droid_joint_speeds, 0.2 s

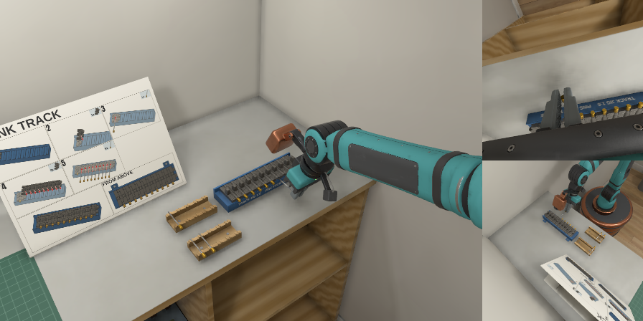R joints -9 -7 120 4 47 -10, 628 103 35, 33 10 -94, -30 96 0, 6. Camera -109 496 824, 73 -24 -64, -32 -95 0

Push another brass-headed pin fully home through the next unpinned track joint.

[0.00, 0.03, -0.03, 0.00, 0.00, 0.00, 1.00]
